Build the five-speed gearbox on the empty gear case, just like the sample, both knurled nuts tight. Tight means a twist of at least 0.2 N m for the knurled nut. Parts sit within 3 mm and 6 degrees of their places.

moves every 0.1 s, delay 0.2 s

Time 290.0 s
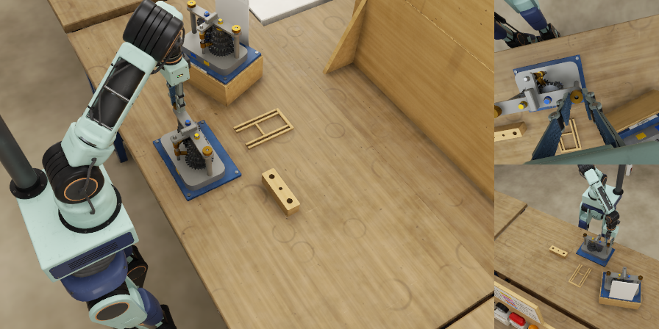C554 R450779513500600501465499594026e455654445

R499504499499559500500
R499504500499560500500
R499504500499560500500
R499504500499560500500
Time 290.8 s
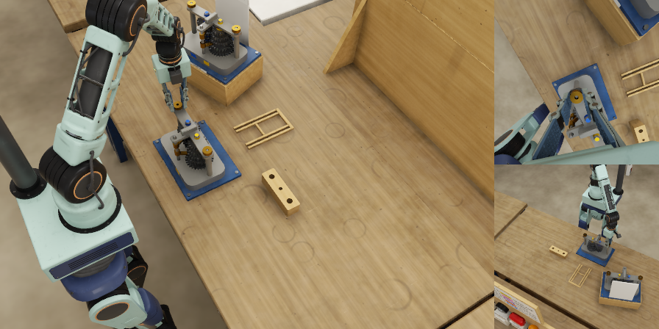C554 R450779513500600500600500503026e438648451

R499504500500559500500
R499504500499560499500
R499504500499560500500
R499504500499559500500
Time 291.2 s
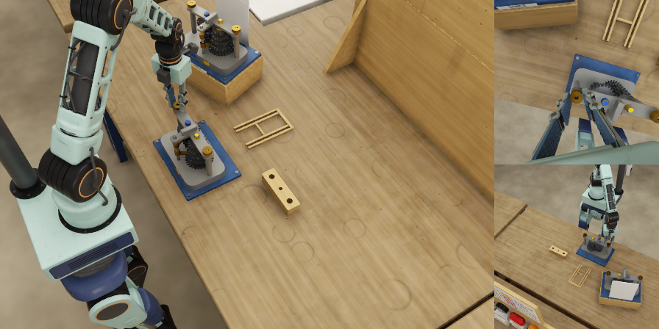C554 R450779513500600500573500432026e431647454

R499504500499560500500
R499504500499560500500
R499504500499560499500
R499504500499559499500
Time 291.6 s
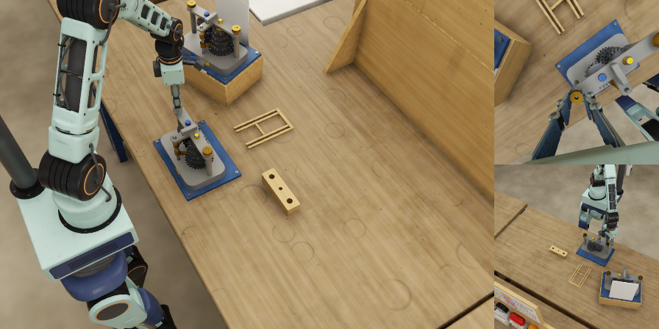C554 R450780513499600500494500400026e425647456

R499504499499559500500
R499504499499560500500
R499504499499560500500
R499504499499560500500
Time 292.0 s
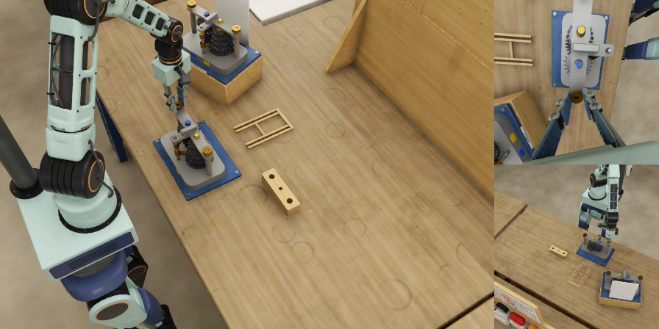C554 R450780513500600501419500442026e418648459

R499504499499560500500
R499504499499560500500
R499504499499555500500e476510514
R499504500499536500500
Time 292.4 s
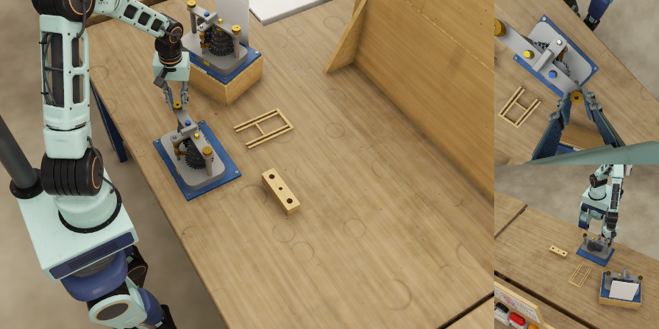C554 R450780513500600501403500526026e411649462

R499504500499514500500
hold
hold
R499504500499500500511
